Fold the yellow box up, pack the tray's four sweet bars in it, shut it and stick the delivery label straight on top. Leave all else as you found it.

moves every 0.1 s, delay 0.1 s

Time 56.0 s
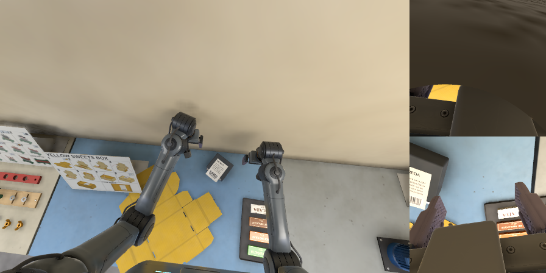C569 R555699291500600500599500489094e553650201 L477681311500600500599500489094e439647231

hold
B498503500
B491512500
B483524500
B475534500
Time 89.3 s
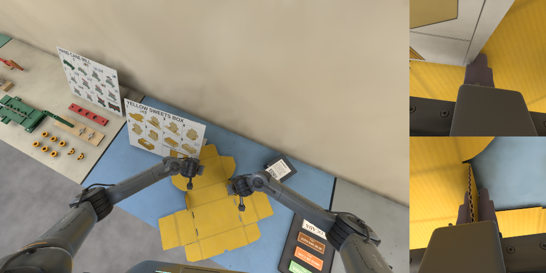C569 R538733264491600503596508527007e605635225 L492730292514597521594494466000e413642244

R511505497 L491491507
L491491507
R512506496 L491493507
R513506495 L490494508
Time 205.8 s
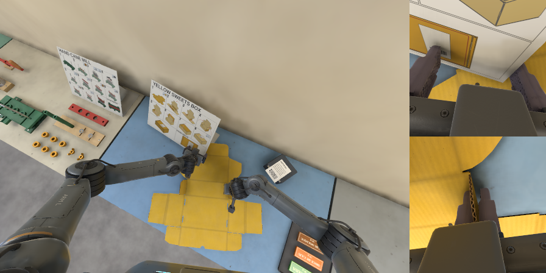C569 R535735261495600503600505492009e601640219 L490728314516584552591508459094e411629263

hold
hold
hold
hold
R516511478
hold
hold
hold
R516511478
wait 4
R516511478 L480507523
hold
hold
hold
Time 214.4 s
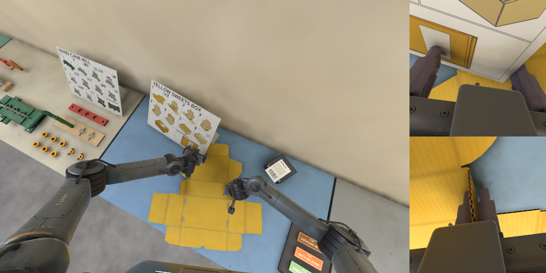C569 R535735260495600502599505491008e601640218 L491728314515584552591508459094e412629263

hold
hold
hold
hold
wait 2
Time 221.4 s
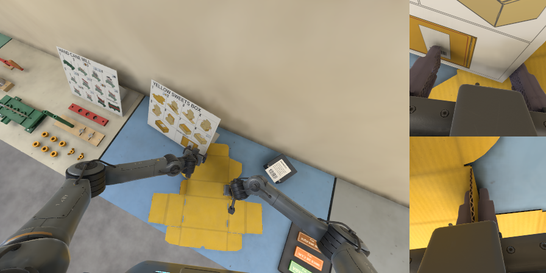C569 R535735259494600501599506492006e601640218 L491728314515584552591509459094e412629263

L500505496
R500500501501501499500 L499505497
R500501505500501496500
R500502510499500494500 L499502500
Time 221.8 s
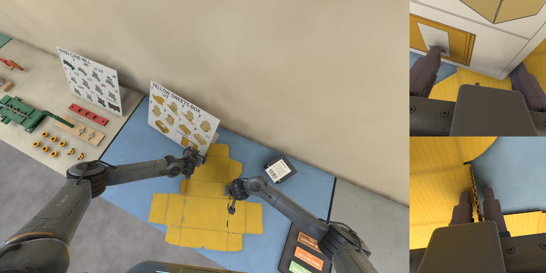C569 R535735259495600501599506491018e601640218 L491729313516584552591509459094e412630263

R500502514499500495500
R501502514
R501502509
R500501503
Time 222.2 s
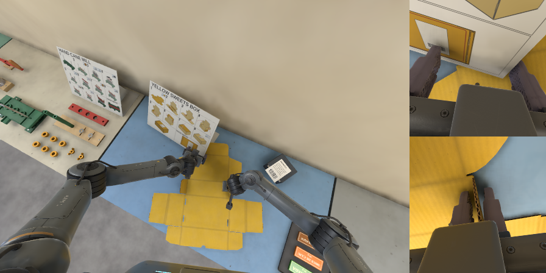C569 R536736264501600500600499491018e595641222 L490730313516584552591509459094e412630262

hold
R500500500500500500482
R500501500
hold
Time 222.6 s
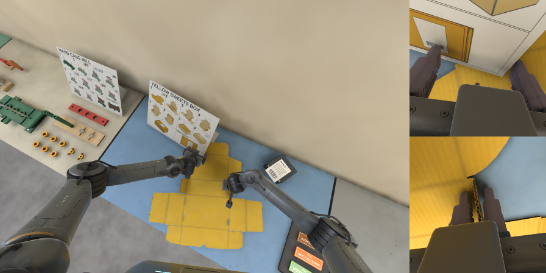C569 R536736265501600500600499491018e595641223 L490730313516584552591509459094e412630262

hold
hold
hold
hold
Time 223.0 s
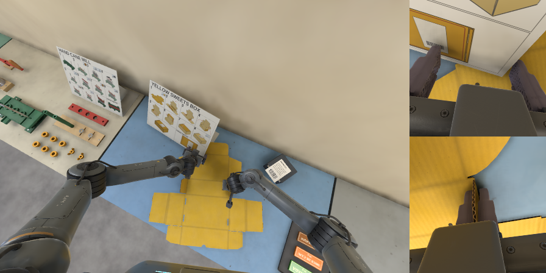C569 R536736265501600500600499491007e595641223 L490730313516584552591508459094e412630262

hold
R500501500
hold
hold
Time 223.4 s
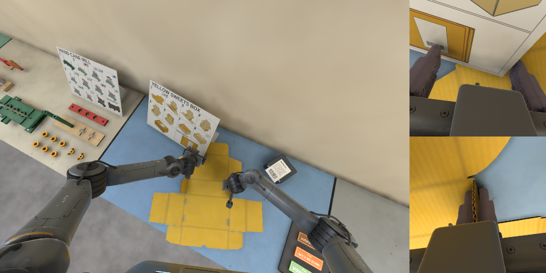C569 R536736265501600500600499492006e595641223 L490730313516584552591509459094e412630262

hold
hold
hold
hold
hold
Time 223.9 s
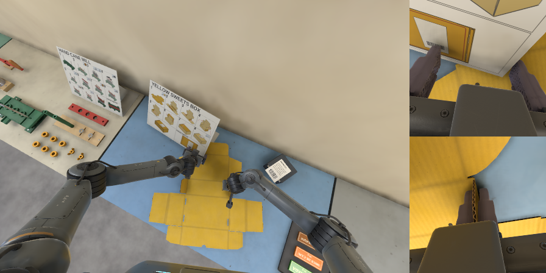C569 R536736265501600500600499492006e595641223 L490730313516584552591509459094e412630262

hold
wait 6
R501501499 L499500502
R502502498 L498501503
R503502496 L497501504
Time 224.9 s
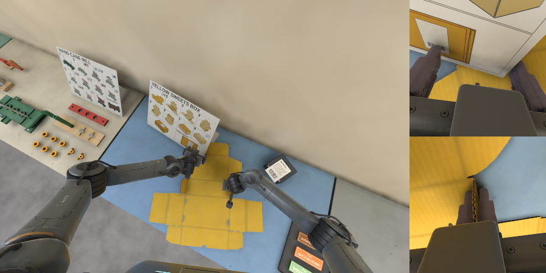C569 R536736265501600500600499492006e595641223 L490730313516584552591509459094e412630262

R504501495 L496501504
R504502494 L494501505
R505504493 L493501507
R506505492 L492501509
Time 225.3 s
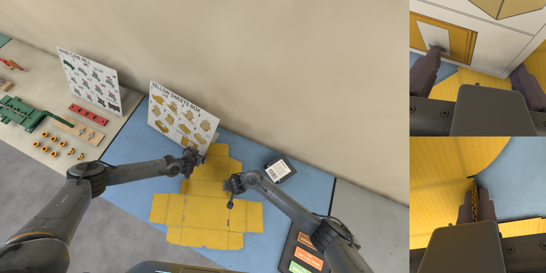C569 R536736265500600501600500492007e596641222 L490730313517584551590508458094e412630262

R508505491 L490502510
R509505489 L489502512
R510506488 L488503514
R511506486 L486503515
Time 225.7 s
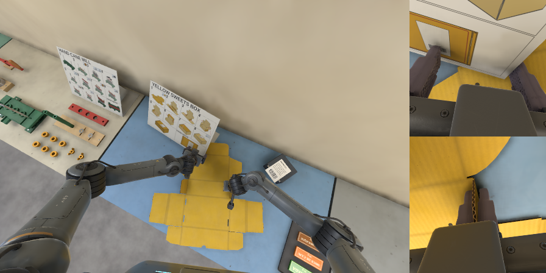C569 R536735264498600502600502491007e598641221 L490730313517584551590507457094e411630262

R512507485 L485504517
R513507484 L484505518
R514507483 L483505520
L482505520
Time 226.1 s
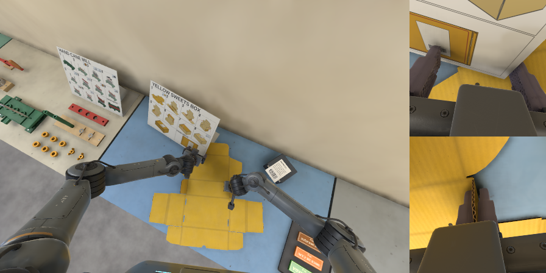C569 R536735264497600503600503491007e599640220 L490730313518584551590507457094e411630262

hold
hold
hold
hold
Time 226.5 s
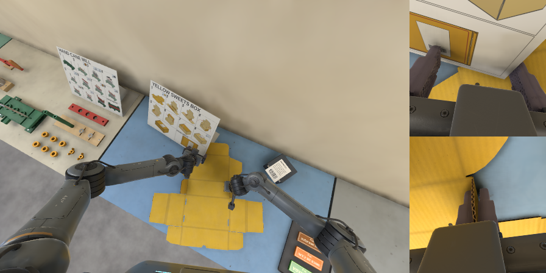C569 R536735264497600502600504491007e599640220 L490730313518584551590507457094e411630262

hold
hold
hold
hold
R513508484
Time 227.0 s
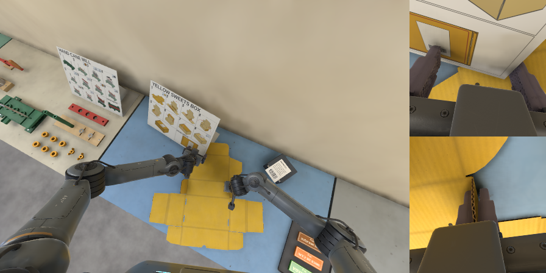C569 R536735264497600502600504491007e599640220 L490730313518584551590507457094e411630262

hold
hold
hold
hold
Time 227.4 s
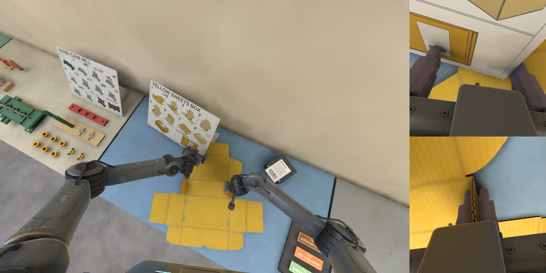C569 R536735264497600502600504491007e599640220 L490729313518584551590507457094e411630262

R513508484
hold
hold
hold
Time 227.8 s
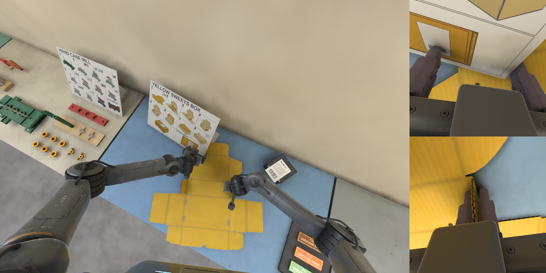C569 R536735264497600502600504491007e599640220 L490729313518584551590507457094e411630262

hold
hold
L482507519
hold
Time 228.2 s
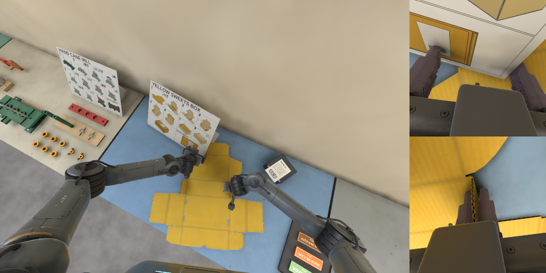C569 R536735264497600503600503491007e599640220 L490729313518584551590507457094e411630262

R513508483
hold
hold
hold
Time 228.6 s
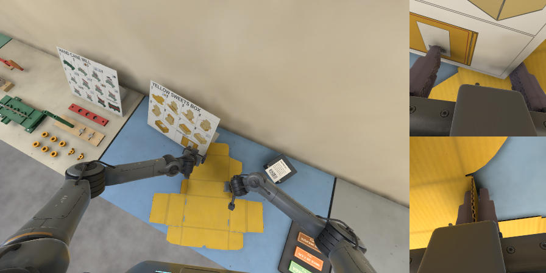C569 R536735264496600502600504491007e599640220 L490729313518584551590507457094e411630262

hold
hold
hold
hold
hold
